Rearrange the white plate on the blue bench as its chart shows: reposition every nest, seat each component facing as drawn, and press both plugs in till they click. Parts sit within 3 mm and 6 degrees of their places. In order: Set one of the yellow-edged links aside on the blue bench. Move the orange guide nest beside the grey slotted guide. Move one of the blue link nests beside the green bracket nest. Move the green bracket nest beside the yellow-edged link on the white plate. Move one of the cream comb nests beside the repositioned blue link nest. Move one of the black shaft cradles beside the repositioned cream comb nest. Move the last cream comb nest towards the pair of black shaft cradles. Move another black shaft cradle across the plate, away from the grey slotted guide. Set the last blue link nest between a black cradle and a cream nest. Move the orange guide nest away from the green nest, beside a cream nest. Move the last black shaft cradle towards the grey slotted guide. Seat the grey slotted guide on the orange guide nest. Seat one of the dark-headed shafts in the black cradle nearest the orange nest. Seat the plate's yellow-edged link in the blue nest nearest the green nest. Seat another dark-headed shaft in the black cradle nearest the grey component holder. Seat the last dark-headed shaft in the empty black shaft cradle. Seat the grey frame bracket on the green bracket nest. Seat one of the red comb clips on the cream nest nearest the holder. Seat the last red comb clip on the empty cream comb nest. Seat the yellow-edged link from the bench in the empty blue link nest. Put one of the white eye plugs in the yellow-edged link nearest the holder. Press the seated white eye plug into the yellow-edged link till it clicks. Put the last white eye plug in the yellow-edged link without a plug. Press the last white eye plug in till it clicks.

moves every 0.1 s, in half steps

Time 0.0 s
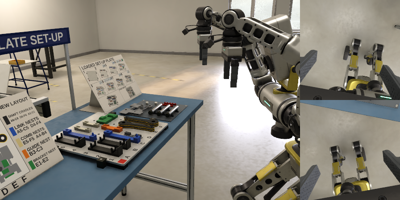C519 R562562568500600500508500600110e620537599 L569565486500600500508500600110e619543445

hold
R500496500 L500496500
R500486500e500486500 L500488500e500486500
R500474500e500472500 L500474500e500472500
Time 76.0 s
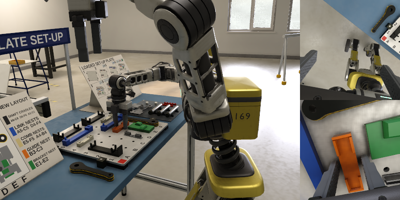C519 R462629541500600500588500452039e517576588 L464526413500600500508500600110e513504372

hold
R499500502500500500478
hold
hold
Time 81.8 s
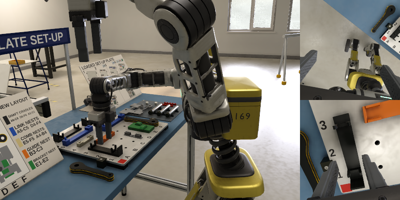C519 R453618486500600500547500588042e478576553 L464526413500600500508500600110e513504372

R500554500
R500544500
R500528500
R500512500500500500478
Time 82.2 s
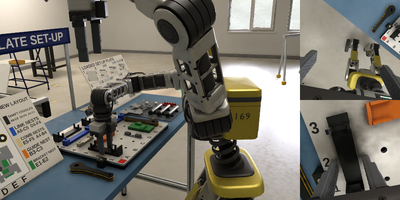C519 R453629487500600500547500588042e479581554 L464526413500600500508500600110e513504372

R500502500
hold
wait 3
R500496500
R500484500
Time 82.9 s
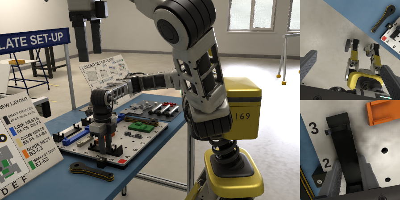C519 R453629487500600500547500588029e479581554 L464526413500600500508500600110e513504372

R502468501500504500500
R506456502500518500500
R513452504500534500500
R521466507500552500500
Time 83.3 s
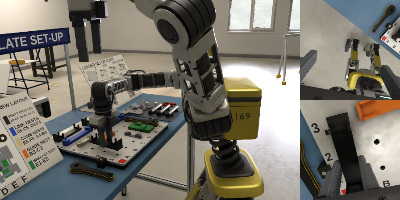C519 R454621487500600500558500581029e478577554 L464526413500600500508500600110e513504372

R527486509500566500500
R527498509500572500500
R527500507500572500500
R529500507500572500500e507482517
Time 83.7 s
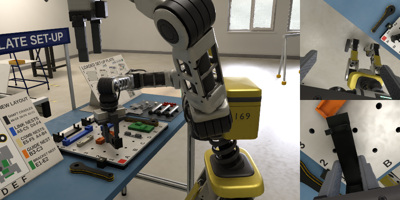C519 R460619489500600500590500543029e480578557 L464526413500600500508500600110e513504372

R529500509500574500500e507476517
R529500509499574497500e509486518
R529502509499572497500e509502511
R527512507500570500500
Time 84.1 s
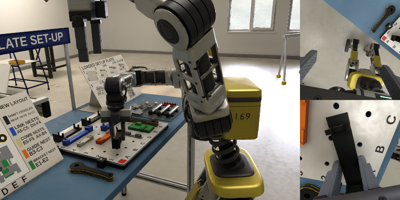C519 R465619491500600500600500497029e482575561 L464526413500600500508500600110e513504372

R525524506500564500500
R519528506500548500500
R511522504500532500500
R506512502500516500500
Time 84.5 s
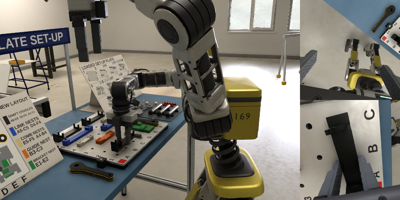C519 R470624492500600500590500457029e483578562 L464526413500600500508500600110e513504372

R502504501
hold
hold
R500504500
R500510500500502500500
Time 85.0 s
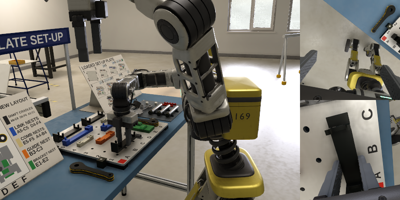C519 R470625492500600500588500453029e484579562 L464526413500600500508500600110e513504372

R500512500
R500514500
R500516500
R500516500
